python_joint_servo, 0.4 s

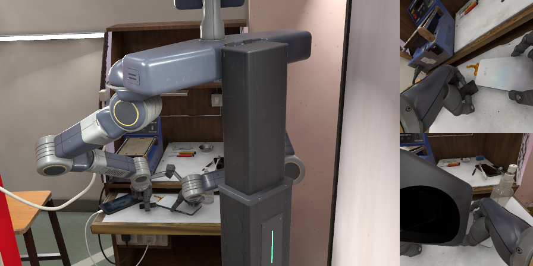R joints -4 -20 -47 91 -67 -77 147, 320 -61 766, 57 21 -80, 34 -94 0, 46, tips 17 6 125, 16 89 126, 6 44 63, -10 41 57, -21 40 52. L joints 33 58 -128 92 6 -44 81, 405 26 753, 1 -1 -100, -86 50 -1, 17, tips 16 -22 107, 18 -64 108, 7 -44 66, -10 -41 59, -22 -41 53. Torso joints 627. Camera -769 680 1524, 74 -58 -35, -63 -78 -5
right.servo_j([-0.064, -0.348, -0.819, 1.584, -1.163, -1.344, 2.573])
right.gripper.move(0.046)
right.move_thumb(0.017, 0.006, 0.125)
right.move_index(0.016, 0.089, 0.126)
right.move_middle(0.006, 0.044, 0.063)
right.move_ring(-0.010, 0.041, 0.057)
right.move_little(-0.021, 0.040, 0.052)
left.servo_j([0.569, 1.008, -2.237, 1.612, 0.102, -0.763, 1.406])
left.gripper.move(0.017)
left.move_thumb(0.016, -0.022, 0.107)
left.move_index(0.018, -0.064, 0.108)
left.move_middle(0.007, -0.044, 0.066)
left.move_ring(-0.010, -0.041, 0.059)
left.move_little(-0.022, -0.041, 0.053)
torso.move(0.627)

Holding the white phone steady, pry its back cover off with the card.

right.servo_j([-0.062, -0.346, -0.822, 1.578, -1.160, -1.344, 2.576])
right.gripper.move(0.032)
right.move_thumb(0.016, 0.028, 0.123)
right.move_index(0.017, 0.066, 0.124)
right.move_middle(0.006, 0.045, 0.063)
right.move_ring(-0.011, 0.042, 0.056)
right.move_little(-0.021, 0.042, 0.051)
left.servo_j([0.562, 1.004, -2.231, 1.619, 0.104, -0.776, 1.405])
left.gripper.move(0.014)
left.move_thumb(0.016, -0.024, 0.106)
left.move_index(0.018, -0.061, 0.106)
left.move_little(-0.021, -0.040, 0.054)
